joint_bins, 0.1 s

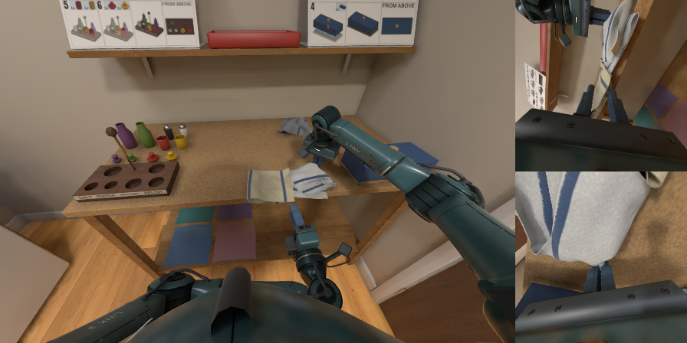R joints 64 34 -56 75 -131 98 75, 594 -284 64, 19 -18 -96, 71 70 1, 3. L joints 33 -11 -94 85 -56 -98 2, 398 -142 58, 100 2 0, 0 -7 -100, 25. Torso joints 301. Base. Head -6 41. Camera 113 -8 476, 75 -7 -66, -10 -100 0

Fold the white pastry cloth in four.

129 125 127 128 127 129 130 6 128 128 128 128 128 128 128 59 128 128 122 128 128 128
